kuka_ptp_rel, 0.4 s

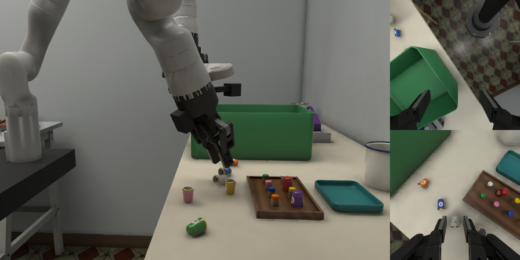R joints 13 45 -18 83 16 28 0, 664 -36 62, 36 25 -90, 58 -81 0, 32. L joints 3 31 -3 80 -3 68 119, 572 264 167, 2 -8 -100, -83 55 -6, 85. Camera 654 -690 232, -6 98 -19, 100 6 0

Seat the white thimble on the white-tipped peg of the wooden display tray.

R: PTP_REL {A1 0.21, A2 1.92, A3 0.71, A4 1.35, A5 0.62, A6 -3.34, A7 0.09}
